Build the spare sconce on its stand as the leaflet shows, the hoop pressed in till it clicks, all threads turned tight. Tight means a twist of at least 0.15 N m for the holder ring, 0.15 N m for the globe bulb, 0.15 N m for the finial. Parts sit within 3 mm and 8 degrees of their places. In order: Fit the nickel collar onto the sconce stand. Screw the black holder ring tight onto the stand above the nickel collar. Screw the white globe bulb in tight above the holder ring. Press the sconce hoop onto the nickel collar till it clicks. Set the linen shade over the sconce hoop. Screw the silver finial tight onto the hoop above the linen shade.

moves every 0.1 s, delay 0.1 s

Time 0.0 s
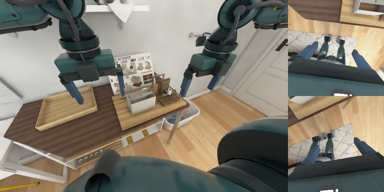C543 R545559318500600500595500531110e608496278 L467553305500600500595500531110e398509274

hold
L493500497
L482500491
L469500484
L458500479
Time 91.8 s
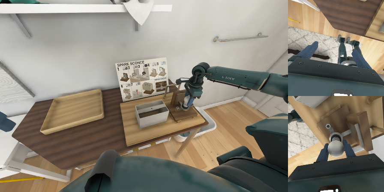C543 R564612356500600500501500600044e613545300 L407553276500600500595500530110e365529221

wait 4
R500498500
hold
hold
R500498500500502500513
hold
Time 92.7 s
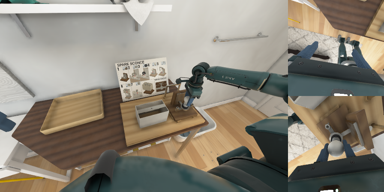C543 R564612355500600500502500600043e613545300 L407553275500600500595500530110e365529221

hold
hold
R501496500
R500486500
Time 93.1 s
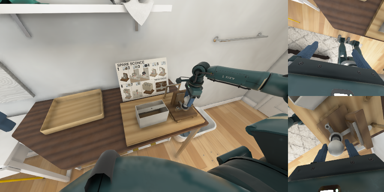C543 R564611356500600500503500600056e613544300 L407553276500600500595500530110e365529221

R499475500500497501500
R499466503500491501500
R498468507500481500500
R496480514500468500500
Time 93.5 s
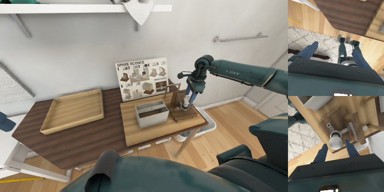C543 R564600357499600500494500600056e613542300 L407553276500600500595500530110e365529221

R495492518500458500500
R494498519500455500500
R494500518500455499500e489498514
R495500518501455500500e488497513
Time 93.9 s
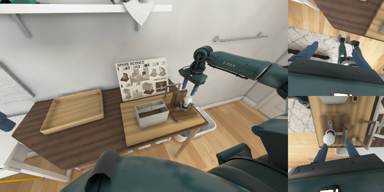C543 R561596364500600500437500578056e608542306 L407553276500600500595500530110e365529221

R495500519501454500500e489498513
R494502519501454500500
R494502519500455500500
R495502519500455500500
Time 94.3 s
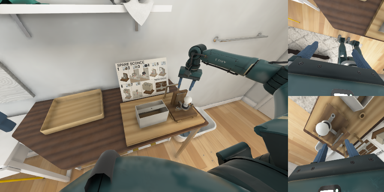C543 R559597372500600500402500520056e602542312 L407553276500600500595500530110e365529221

R495502519501455500500
R495502518501455500500
R494502518501454500500
R494502519501454500500
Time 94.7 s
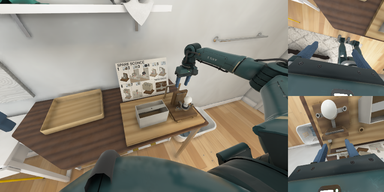C543 R557597381500600500411500454056e595543317 L407553276500600500595500530110e365529221

R494503519500454500500
R495503519500455500500
R495502519501455501500
R495502518501455501500
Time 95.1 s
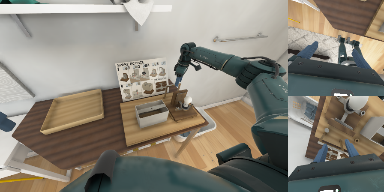C543 R554599389500600500461500408056e587543322 L407553276500600500595500530110e365529221

R495502516501459500500
R495502514501466500500
R497501511500473500500
R498501507500481500500
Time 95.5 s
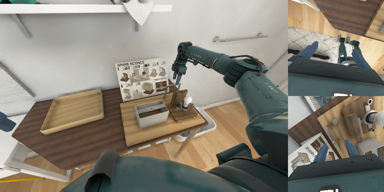C543 R552599396499600500516500401056e579544326 L407553276500600500595500530110e365529221

R499501504501489500500
hold
R500500501
hold
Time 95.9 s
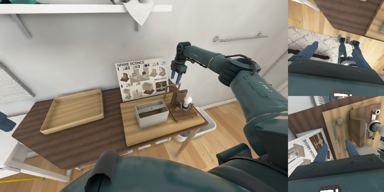C543 R552600397500600500530501405056e578544327 L407553276500600500595500530110e365529221

hold
hold
R500508499500500499488
R500517498
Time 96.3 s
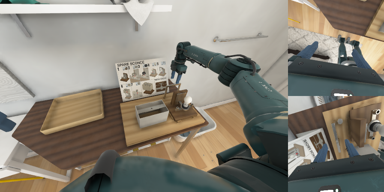C543 R552601398500600501530501405055e578544327 L407553276500600500595500530110e365529221

R500523499
R500524500
R500519500
R500513500
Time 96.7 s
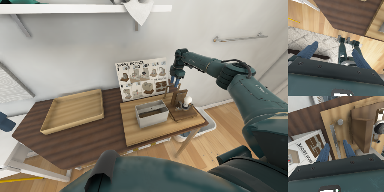C543 R552610397500600500530500405044e577548327 L407553276500600500595500530110e365529221

R500506500
R500502500
R500500500
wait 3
R500500500499500500460
R500500500499500500460
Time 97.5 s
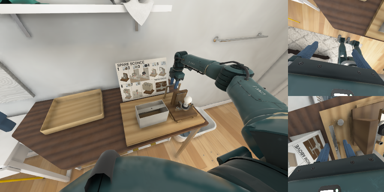C543 R552612397500600500530500405044e577549327 L407553276500600500595500530110e365529221

R499500500500500500460
hold
hold
hold
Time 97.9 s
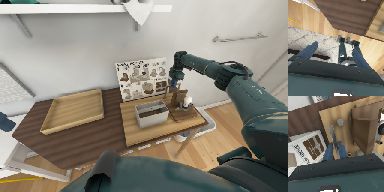C543 R552612397500600500530500405010e576549327 L407553276500600500595500530110e365529221

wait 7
R501501500
hold
hold
R500497500
R500491500
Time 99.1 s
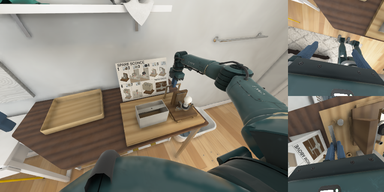C543 R552612397500600500530500405009e577549327 L407553276500600500595500530110e365529221

R500484501
R500479499
R501472495e509483498
R503465491e515481494
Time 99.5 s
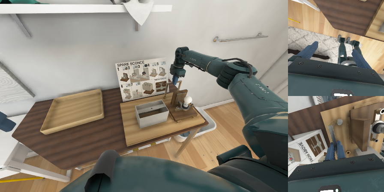C543 R552603396501600500530500405009e579544326 L407553275500600500595500530110e365529221

R505459484
R506457477
R507456474
R508458472
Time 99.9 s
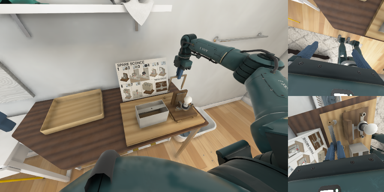C543 R555585388501600500530500405009e589537321 L407553276500600500595500530110e365529221

R510467466
R513479459
R514492455
R514502453
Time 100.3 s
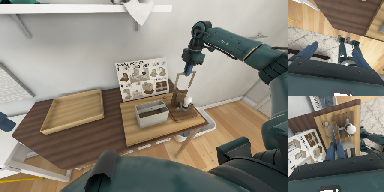C543 R560575371500600501530500405009e603536311 L407553276500600500595500530110e365529221

R514509454499501500500
R513512456
R510515465
R507517477
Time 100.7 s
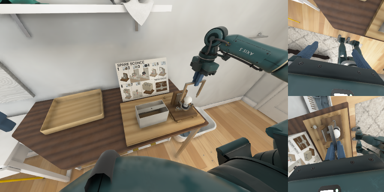C543 R565580353500600500529500404009e614539298 L407553276500600500595500530110e365529221

R503516489
R501513496500500500500
R500507499
hold
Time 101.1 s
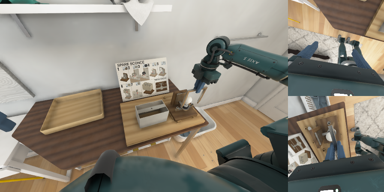C543 R566585349500600500529500404009e617540295 L407553276500600500595500530110e365529221

hold
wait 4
R498505507
R495511513
R494514515
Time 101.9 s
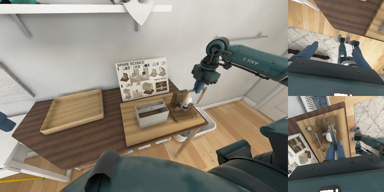C543 R566587351500600500529500404009e615540297 L407553276500600500595500530110e365529221

R495513513
R497511508
R499509503500501500500
R499509501
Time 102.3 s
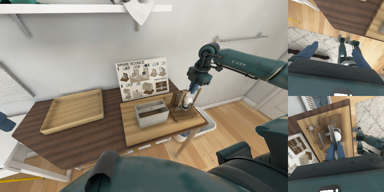C543 R564592356500600500529500404009e613541300 L407553276500600500595500530110e365529221

R500508500
R500504500
hold
hold
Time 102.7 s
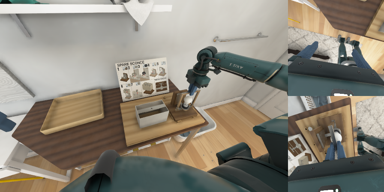C543 R564595356500600500528500404009e613542300 L407553276500600500595500530110e365529221

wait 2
R500504500
R500509500
R500511500
R500510500e501499500
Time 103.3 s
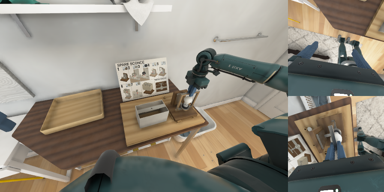C543 R564597356500600500529500404009e613542300 L407553276500600500595500530110e365529221

R500512500e501499500
R500515501e500501500
R500515501
hold
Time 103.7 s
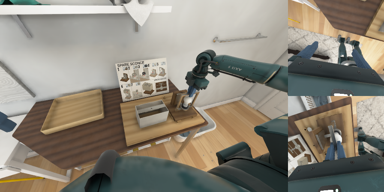C543 R564598357500600501528500404009e613542301 L407553276500600500595500530110e365529221

R499515501
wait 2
R499510501
R499505501
R499502501
R499498501
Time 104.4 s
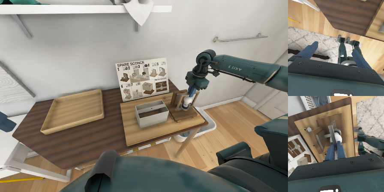C543 R564598356500600500528500404009e613542300 L407553276500600500595500530110e365529221

hold
hold
hold
hold
hold
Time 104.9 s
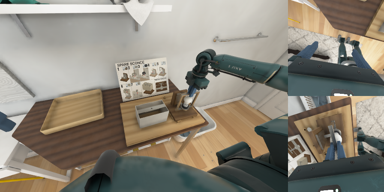C543 R564598356501600499528499404009e613542300 L407553276500600500595500530110e365529221

R499498501501500500535
hold
hold
R500501499
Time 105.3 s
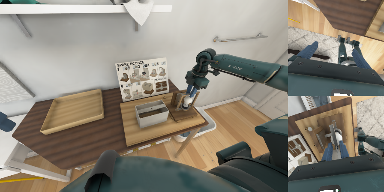C543 R564597356501600500528500404032e613541300 L407553276500600500595500530110e365529221

hold
hold
R500495500
R500484500
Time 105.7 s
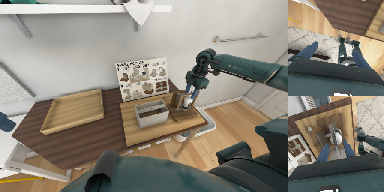C543 R564597356501600500528500404044e613541300 L407553276500600500595500530110e365529221

R491479498
R475482495
R460491492499499500500
R449500490
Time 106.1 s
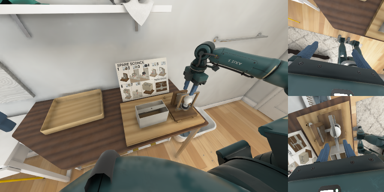C543 R554589354500600500529500404044e610540304 L407553276500600500595500530110e365529221

R445509489500499500500e475499526
R445515489e473501526
R446518490500499501500e469503526
R447521490
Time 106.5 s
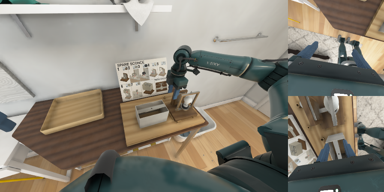C543 R530595349500600500530500405044e597540316 L407553276500600500595500530110e365529221

R452520491500499500500
R459518492
R469514493
R479509495
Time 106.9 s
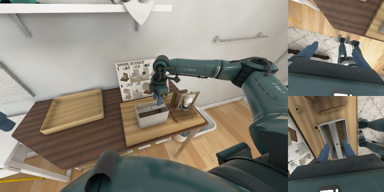C543 R512602345501600500531500405044e584543324 L407553276500600500595500530110e365529221

R488505498
R495502500
hold
hold
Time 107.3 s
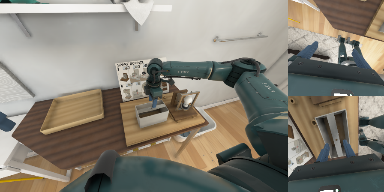C543 R509604345500600500531500405044e581544325 L407553276500600500595500530110e365529221

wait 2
R500509499500499500500
R499519498
R499524498
R500525499
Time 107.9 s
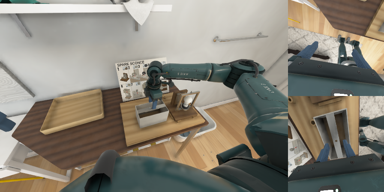C543 R509609344500600500532500405044e581547325 L407553276500600500595500530110e365529221

R500519500
R500513500
hold
R500502500
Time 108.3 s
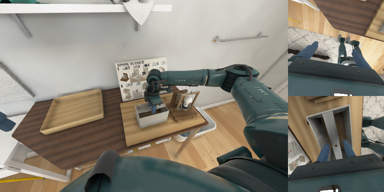C543 R509617344500600500532500405044e580550325 L407553276500600500595500530110e365529221

hold
hold
hold
R500500500500500500460
R500500500500500500460
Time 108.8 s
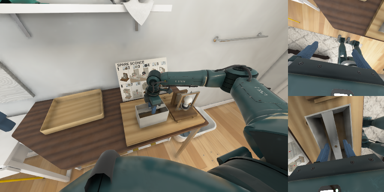C543 R509617344500600500532500405039e580550325 L407553276500600500595500530110e365529221

R500500500500500500461
hold
hold
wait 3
R500493500
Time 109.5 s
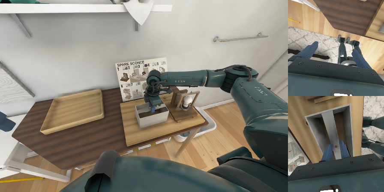C543 R509617344500600500532500405024e580550325 L407553276500600500595500530110e365529221

R501484500
R505472501
R510462501e512481496
R514453501e515476495
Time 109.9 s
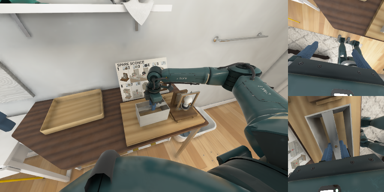C543 R510608344500600500532500405024e583545324 L407553276500600500595500530110e365529221

R517448501
R518447501500501500500
R518447502
R519447502
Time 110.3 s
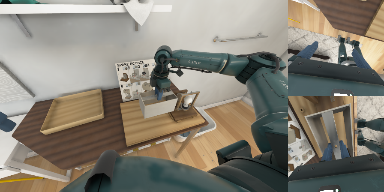C543 R518586345500600500531500405024e589536321 L407553276500600500595500530110e365529221

R522449503
R532459504
R543471505
R551482506500501500500
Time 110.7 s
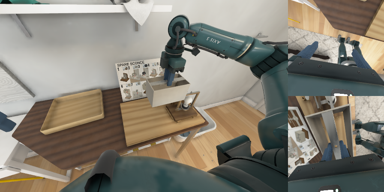C543 R530566347500600500531500405024e597531315 L407553276500600500595500530110e365529221

R554491507
R554502507500501500500
R552511507
R545524506
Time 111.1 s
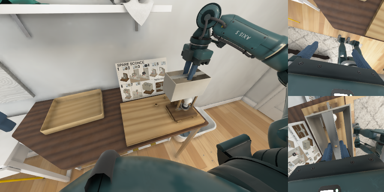C543 R553564350500600500530500405024e610535304 L407553276500600500595500530110e365529221

R535535505500501499500
R520538503
R507535501
R501526500
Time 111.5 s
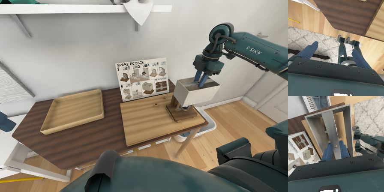C543 R565579352500600500529500404024e615539297 L407553276500600500595500530110e365529221

R500517500
R500508500
hold
hold
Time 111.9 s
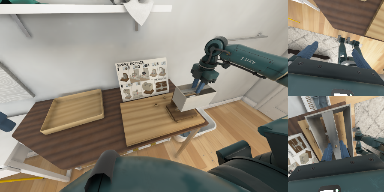C543 R566585351500600500529500404024e615540296 L407553276500600500595500530110e365529221

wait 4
R497505507e496497505
R495511513e493498509
R496513512e494499508
R498512506
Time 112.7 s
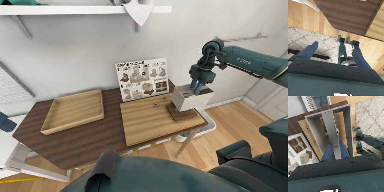C543 R564589355500600500529500404024e614540299 L407553275500600500595500530110e365529221

R499510502
R500509500
R500505500
R500502500
